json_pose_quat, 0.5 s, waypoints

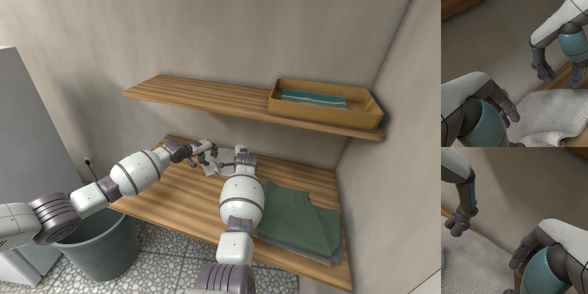R 1019 -162 839, 42 10 -90, 88 19 43, 35, tips 22 31 153, 30 86 155, 6 86 155. L 989 -13 838, 41 -16 -90, -84 32 -44, 36, tips 21 -30 153, 30 -86 155, 6 -86 155. Base. Camera 200 -332 1504, 78 26 -57, 33 -94 2
{"right": {"position": [1.019, -0.162, 0.839], "rotation": [0.138, 0.612, 0.759, 0.175], "gripper": 0.035, "thumb": [0.022, 0.031, 0.153], "index": [0.030, 0.086, 0.155], "middle": [0.006, 0.086, 0.155]}, "left": {"position": [0.989, -0.013, 0.838], "rotation": [0.129, -0.554, 0.801, -0.187], "gripper": 0.036, "thumb": [0.021, -0.030, 0.153], "index": [0.030, -0.086, 0.155], "middle": [0.006, -0.086, 0.155]}, "base": [0.000, 0.000, 0.000]}

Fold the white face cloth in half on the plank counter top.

{"right": {"position": [1.024, -0.164, 0.814], "rotation": [0.140, 0.612, 0.759, 0.172], "thumb": [0.022, 0.030, 0.153], "middle": [0.006, 0.085, 0.154]}, "left": {"position": [0.989, -0.022, 0.814], "rotation": [0.128, -0.552, 0.803, -0.187], "thumb": [0.021, -0.029, 0.153]}}
